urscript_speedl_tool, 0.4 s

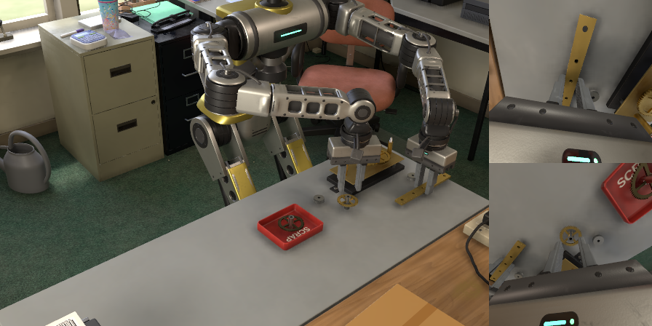R 248 786 1137, 0 100 1, -100 0 -10, 30. L 448 836 1205, 0 100 0, -62 0 79, 22. Base. Camera 1634, 0 54 84, 100 0 0

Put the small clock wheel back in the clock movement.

speedl(in_tool([0.000, 0.001, 0.020, 0.00, 0.00, 0.00]), a=5) # right
rq_move(186) # right
speedl(in_tool([0.000, 0.000, 0.000, 0.00, 0.00, 0.00]), a=5) # left
rq_move(255) # left
set_base([0.000, 0.000, 0.000])
